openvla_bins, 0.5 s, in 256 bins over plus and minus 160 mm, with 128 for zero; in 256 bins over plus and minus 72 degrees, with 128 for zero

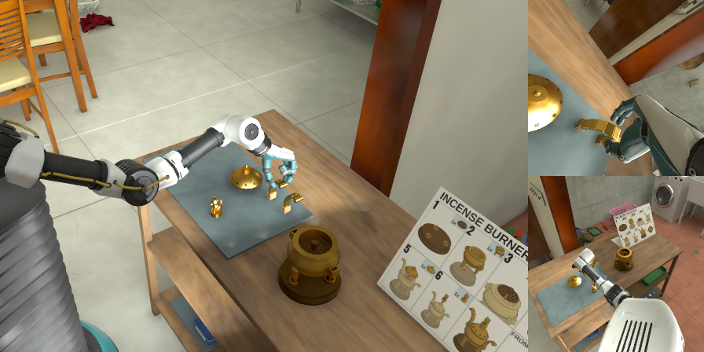R 46 13 1539, 12 89 44, 81 -35 48, 34, tips 15 22 124, 24 71 125, 7 72 125, -10 40 66, -22 39 59. Base. Camera 1088, 5 -77 -64

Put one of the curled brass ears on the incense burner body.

127 128 129 128 128 128 59 128 133 128 128 122 128 128 122 128 128 128 128 128 128 128 128 128 128
